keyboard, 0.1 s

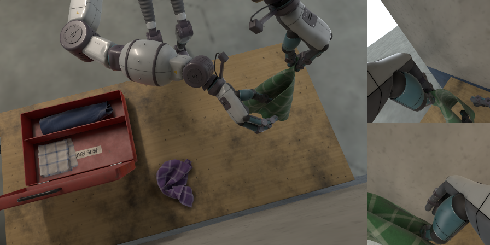R 236 809 285, 95 32 1, 2 0 -100, 36, tips 21 30 153, 30 86 154, 6 86 154. L 269 646 359, 6 99 -11, -95 9 30, 0, tips 22 -50 153, 30 -64 155, 5 -56 152. Base. Camera 2020, -3 96 29, 100 4 0

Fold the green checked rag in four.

R> a2 f7 e1 x1
